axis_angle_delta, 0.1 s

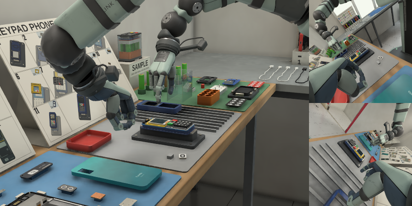R 523 -71 63, -1 0 -100, 0 100 0, 40, tips 13 5 97, 13 78 103, 5 36 62, -9 34 55. L 475 212 67, -28 0 -96, 1 100 0, 0, tips 15 -33 90, 17 -42 91, 5 -36 58, -8 -35 51. Base. Camera 62 909 354, 43 -86 -28, -90 -44 -2

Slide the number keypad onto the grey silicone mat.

right position: -3.3 4.1 -0.1; rotation: -0.19 0.98 0.00 1.5; gripper: 2.8; thumb: 0.1 1.0 -0.7; index: 0.1 -0.9 -1.2; middle: 0.0 0.0 0.0; ring: 0.0 0.0 0.0
left position: 0.0 0.0 0.0; thumb: 0.1 -0.1 -0.1; index: 0.0 0.2 0.0; middle: 0.0 0.0 0.0; ring: 0.0 0.0 0.0
base: 0.0 0.0 0.0
